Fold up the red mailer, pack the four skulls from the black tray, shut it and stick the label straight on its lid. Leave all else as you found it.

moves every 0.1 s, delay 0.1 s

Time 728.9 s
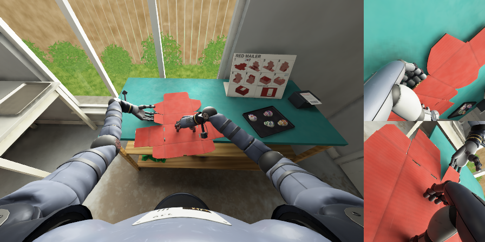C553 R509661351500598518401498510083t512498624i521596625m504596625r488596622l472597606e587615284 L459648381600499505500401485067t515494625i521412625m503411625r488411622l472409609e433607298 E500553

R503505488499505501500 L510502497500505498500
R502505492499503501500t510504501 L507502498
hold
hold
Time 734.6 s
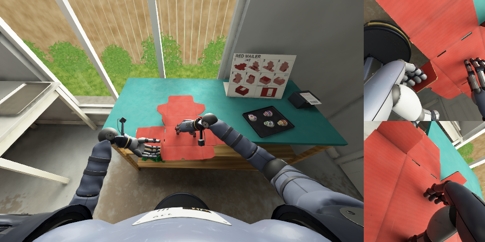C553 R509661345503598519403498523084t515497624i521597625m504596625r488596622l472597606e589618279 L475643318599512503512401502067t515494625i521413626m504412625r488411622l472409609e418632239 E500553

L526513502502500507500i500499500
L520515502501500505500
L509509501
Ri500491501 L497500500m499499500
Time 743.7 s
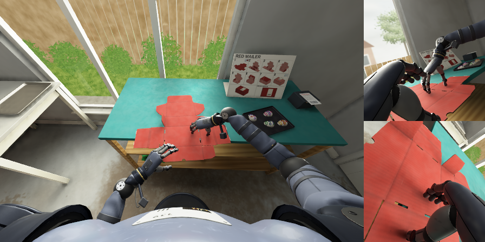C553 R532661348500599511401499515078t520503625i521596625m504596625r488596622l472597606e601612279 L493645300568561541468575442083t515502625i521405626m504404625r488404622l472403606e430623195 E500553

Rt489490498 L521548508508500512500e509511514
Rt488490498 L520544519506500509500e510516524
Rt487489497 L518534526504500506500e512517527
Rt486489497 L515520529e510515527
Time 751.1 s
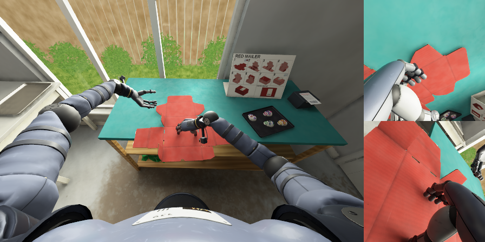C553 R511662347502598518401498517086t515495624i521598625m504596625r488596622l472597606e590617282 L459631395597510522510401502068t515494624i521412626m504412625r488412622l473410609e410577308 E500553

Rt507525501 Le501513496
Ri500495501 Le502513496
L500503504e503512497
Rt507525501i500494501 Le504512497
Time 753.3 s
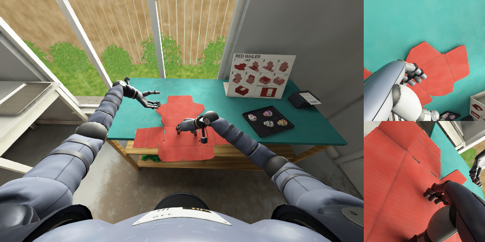C553 R511661347501598518401498517086t515495624i521597625m504596625r488596622l472597606e590617282 L467635397597510523510401502068t515494624i521412626m504412625r488412622l473410609e426596306 E500553

Ri499489502 L524523501502499500500
L512517494504500500500
L504504489509499500500
Ri499488501 L500493485514499501500
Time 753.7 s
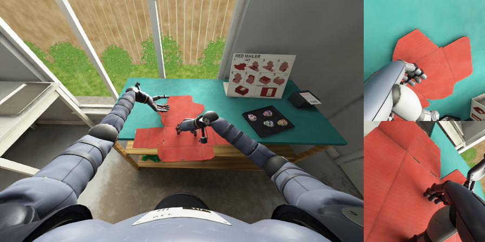C553 R510661347501598518401498517086t515495624i521597625m504596625r488596622l472597606e589617282 L479643396597509524510401498068t515494624i521412626m504412625r488412622l473410609e432600305 E500553

L500487482517500501500
Rt508530501 L501487480519501500500
L501489477521500500500l498500500
Ri500488501 L501491474522500500500
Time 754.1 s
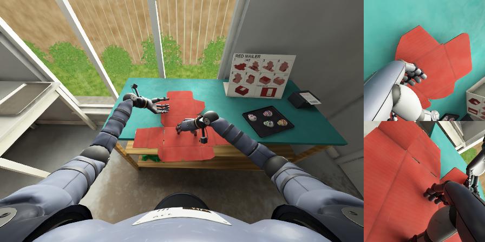C553 R511661347501598518401498516086t515495624i521597625m504596625r488596622l472597606e590616282 L479638389596505527512404476068t515494624i521412626m504412625r488412622l475410609e422614289 E500553

Rt508530500 L501492472522500500500l495499500
Ri500487501 L501493473521500500500l493498500
L501499483513500499500l492497500
L500504495
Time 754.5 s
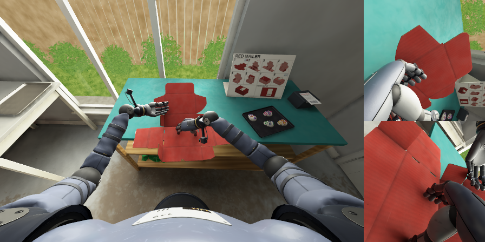C553 R510661347501598518401498516086t515495624i521597625m504596625r488596622l472597606e590617282 L480629376597496526513421440067t515494624i521412626m504412625r488412622l476411609e416623272 E500553

Ri499486502 L500507501499499499500l494499500
Rt508530501 L500507503l494499500
hold
Rt508529501 L500507501499500499500
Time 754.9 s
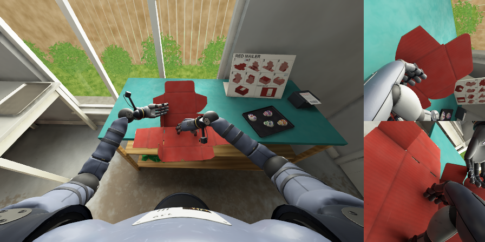C553 R510661347501598518401498516086t515495624i521597625m504596625r488596622l472597606e590617282 L480628374596495526513424437067t515494624i521412626m504412625r488412622l473410609e415624269 E500553

Ri499485502 L500507491507500499500
Rt508529501 L501507479516499499500e496511467
L501508472520499499500e498512460
Rt508528501i500485501 L501509471520499498500
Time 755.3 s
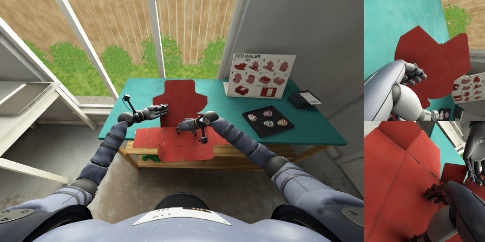C553 R510661347501598518401498516086t515495624i521596626m504596625r488596622l472597606e590617282 L480627369596491525513434426067t515494624i521412626m504412625r488412622l474410609e414626263 E500553

L501512473520499498500l494498499
Rt508527502 L502515475520499498500
L501518478519499499500
Ri500485501 L501520480518500499500l493495498
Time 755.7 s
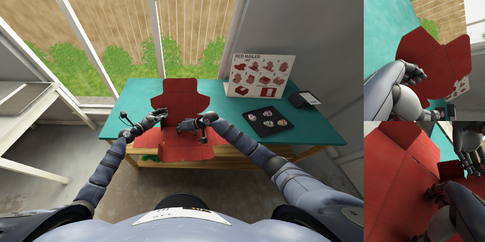C553 R510661347501598518401498516086t514495624i521596626m504596625r488596622l472597606e590617282 L481627356596482521513462408067t515494624i521412626m504412625r488412622l475413610e417631247 E500553

L501521481518500499500l492492497e539511476
L501522481518500498500l491491497e530507481
L500521483517500498500e523504488
Rt509527501 L499520487516500498500l490491496e519503493
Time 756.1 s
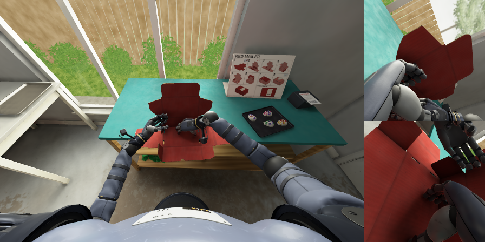C553 R510661347501598519401498517086t514495624i520595626m504596625r488596622l472597606e589617283 L481631345596478516514491401067t515494624i521412626m504412625r488412622l477413610e430635236 E500553

L500515494510501498500l490494497
Rt510528501i501487501 L500511502l490493497
Ll491493496
Ll491493496
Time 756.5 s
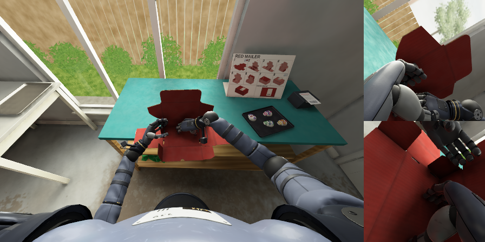C553 R510661347501598519401498517086t514495624i520595625m504596625r488596622l472597606e589617282 L481634339596476512514508401067t515494624i521412626m504412625r488412622l475410609e435636234 E500553

Ll491492496
Ll491492496
Rt510528501 Ll491492496
Ri501486501 Ll492492495
L499509508l492492495
L499505514492500498500l493492495e487498506
R502522500 L499500521485500498500l493493496
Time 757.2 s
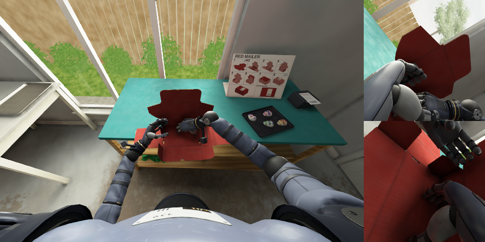C553 R510661347501598519401498517085t514495624i521595625m504596625r488596622l472597606e589617283 L481633340596476512514506401067t515494624i521412626m504412625r488412622l475407608e435636234 E500553

Rt510528501i501487501 L499498525482501498500l493493496
L499497525482501498500l492494496
Ri501488501 L499499525482501498500l492494496
Ri501488501 L499500526482501498500l493494496
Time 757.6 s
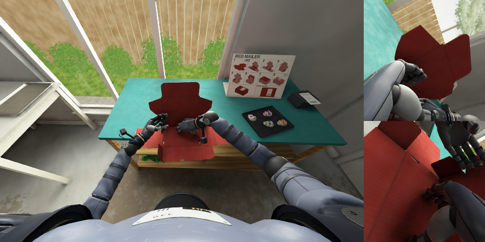C553 R510661347501598519401498517085t515495624i521595625m504596625r488596622l472597606e589617282 L481629348596479518514482403067t515494624i521412626m504412625r488412622l474406607e421633238 E500553

L499502527482500498500l493495496
L499503527483500498500l493495496
L499504526483501498500l493495497
L499504526482501499500l494495497
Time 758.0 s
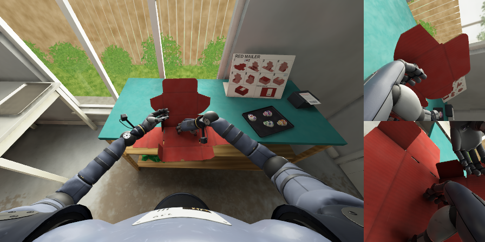C553 R510661347501598519401498517085t515495624i521595625m504596625r488596622l472597606e590617282 L482626357596482522513459410067t515494624i521412626m504412625r488412622l473406607e402622254 E500553

Ri501489501 L498505526483500499500l494495497
L496506526484499499500l495495497
Ri500489501 L497508524484500499500l495496497
L497509524484500500500l496496497
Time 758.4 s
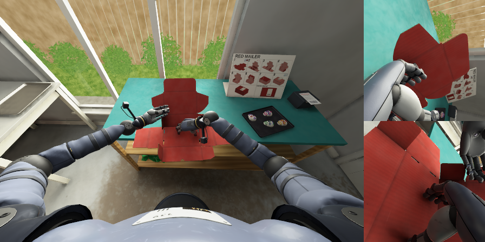C553 R510661347501598518401498517085t515495624i522595625m504596625r488596622l472597606e590617282 L481626366596486526513439422067t515494624i521412626m504412625r488412622l472405607e388599276 E500553

L498509523484500500500l496496497
Rt508529501 L497509523485500500500l496496497
L498508520487500499500l497496497
Ri500490502 L498507517490500499500l497497497
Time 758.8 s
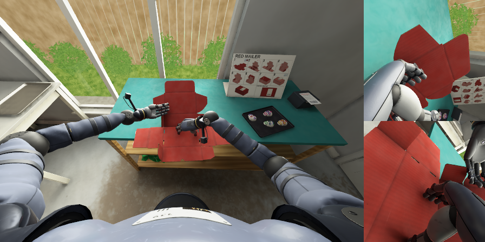C553 R510661347501598518401498517085t515495624i522595625m504596625r488596622l472597606e589617282 L480628374596492528512424437067t515494624i521412626m504412625r488412622l471406607e389585289 E500553

L499505513494500500500
L499504510496499500500l498499498
Ri499490501 L499506508496499500500l498499499e503494506
L499506508497500500500l498501500e503496505
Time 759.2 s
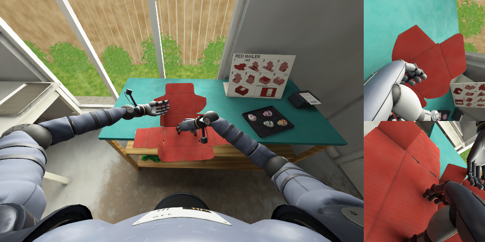C553 R511661347501598518401498517085t515496624i522595626m504596625r488596622l472597606e590617282 L480628378595494529512419443067t515494624i521412626m504412625r488412622l472405605e391582293 E500553

L499505507498500500500l498501501
Ll498502501
Ri500491500 Ll498502501
Ll499502501
